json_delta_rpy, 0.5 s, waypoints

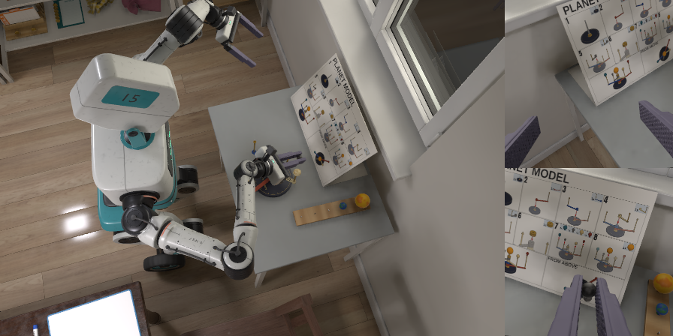R 579 -35 217, 79 30 -53, 36 -93 0, 17. L 481 401 266, 69 -27 -68, -33 -94 4, 128. Base. Camera 296 -583 1646, 7 35 -93, 99 -14 3

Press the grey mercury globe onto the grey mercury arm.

{"right": {"position": {"x": -31.8, "y": 25.9, "z": -19.4}, "rotation": {"roll": 0.1, "pitch": 0.3, "yaw": 2.2}, "grip": 0.00}, "left": {"position": {"x": 0.3, "y": 0.1, "z": -0.1}, "rotation": {"roll": 0.0, "pitch": 0.1, "yaw": 0.0}}, "base": {"forward": -0.2, "left": 0.0, "turn_left": 0.0}}
